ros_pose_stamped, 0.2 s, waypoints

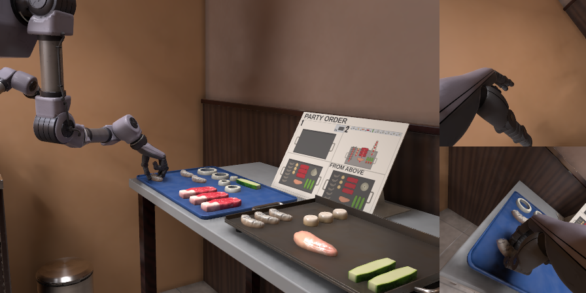R 443 -311 869, 0 0 -100, 73 -68 0, 20, tips 15 29 124, 22 65 125, 5 63 125, -11 40 64, -27 38 58. L 513 236 1088, 39 28 -88, -86 -23 -45, 96, tips 15 12 123, 26 -105 124, 5 -106 125, -16 -106 122, -40 -102 103. Base. Camera -970 -1056 1261, 93 32 -17, 33 -95 0
right_pose: {position: {x: 0.4433, y: -0.3107, z: 0.8689}, orientation: {x: 0.918, y: 0.397, z: 0.001, w: 0.001}}
right_gripper: {position: 0.0198}
right_thumb: {thumb_x: 0.0149, thumb_y: 0.0289, thumb_z: 0.1243}
right_index: {index_x: 0.0220, index_y: 0.0645, index_z: 0.1253}
right_middle: {middle_x: 0.0050, middle_y: 0.0628, middle_z: 0.1253}
right_ring: {ring_x: -0.0114, ring_y: 0.0404, ring_z: 0.0640}
right_little: {little_x: -0.0271, little_y: 0.0378, little_z: 0.0578}
left_pose: {position: {x: 0.5135, y: 0.2365, z: 1.0879}, orientation: {x: -0.780, y: 0.575, z: -0.076, w: 0.235}}
left_gripper: {position: 0.0960}
left_thumb: {thumb_x: 0.0150, thumb_y: 0.0120, thumb_z: 0.1231}
left_index: {index_x: 0.0259, index_y: -0.1054, index_z: 0.1244}
left_middle: {middle_x: 0.0050, middle_y: -0.1062, middle_z: 0.1253}
left_ring: {ring_x: -0.0161, ring_y: -0.1063, ring_z: 0.1217}
left_little: {little_x: -0.0397, little_y: -0.1020, little_z: 0.1032}
base: {forward: 0.0000, left: 0.0000, turn_left: 0.000}

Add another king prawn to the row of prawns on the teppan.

right_pose: {position: {x: 0.4433, y: -0.3107, z: 0.8703}, orientation: {x: 0.918, y: 0.397, z: 0.001, w: 0.001}}
right_gripper: {position: 0.0040}
right_thumb: {thumb_x: 0.0159, thumb_y: 0.0374, thumb_z: 0.1224}
right_index: {index_x: 0.0220, index_y: 0.0605, index_z: 0.1244}
right_middle: {middle_x: 0.0050, middle_y: 0.0587, middle_z: 0.1245}
right_ring: {ring_x: -0.0114, ring_y: 0.0404, ring_z: 0.0612}
right_little: {little_x: -0.0271, little_y: 0.0378, little_z: 0.0554}
left_pose: {position: {x: 0.5135, y: 0.2364, z: 1.0879}, orientation: {x: -0.780, y: 0.575, z: -0.076, w: 0.235}}
base: {forward: -0.0003, left: 0.0000, turn_left: 0.000}
